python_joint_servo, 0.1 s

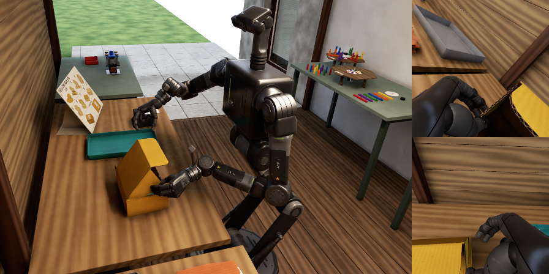R joints 28 52 -32 136 32 -76 88, 421 -162 1042, 22 52 -82, 94 -33 4, 51, tips 15 14 124, 23 79 125, 6 80 126, -10 40 66, -21 39 59. L joints -5 13 -38 113 -58 -59 146, 441 104 918, 86 -40 -33, -43 -91 -1, 1, tips 14 -38 124, 22 -55 125, 5 -54 125, -10 -43 56, -22 -42 51. Torso joints 373. Base. Camera 656 1136 1728, -33 -81 -48, -94 35 5
right.servo_j([0.483, 0.903, -0.567, 2.372, 0.565, -1.319, 1.540])
right.gripper.move(0.051)
right.move_thumb(0.015, 0.014, 0.124)
right.move_index(0.023, 0.079, 0.125)
right.move_middle(0.006, 0.080, 0.126)
right.move_ring(-0.010, 0.040, 0.066)
right.move_little(-0.021, 0.039, 0.059)
left.servo_j([-0.088, 0.231, -0.668, 1.968, -1.021, -1.038, 2.552])
left.gripper.move(0.001)
left.move_thumb(0.014, -0.038, 0.124)
left.move_index(0.022, -0.055, 0.125)
left.move_middle(0.005, -0.054, 0.125)
left.move_ring(-0.010, -0.043, 0.056)
left.move_little(-0.022, -0.042, 0.051)
torso.move(0.373)
base.move(0.000, 0.000, 0.000)

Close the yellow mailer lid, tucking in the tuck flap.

right.servo_j([0.769, 0.755, -0.702, 2.258, 0.754, -1.526, 1.344])
right.move_little(-0.021, 0.040, 0.060)
left.servo_j([-0.088, 0.236, -0.668, 1.968, -1.002, -1.034, 2.542])
left.gripper.move(0.000)
left.move_thumb(0.014, -0.056, 0.117)
left.move_index(0.020, -0.042, 0.120)
left.move_middle(0.005, -0.043, 0.119)
left.move_little(-0.021, -0.041, 0.052)
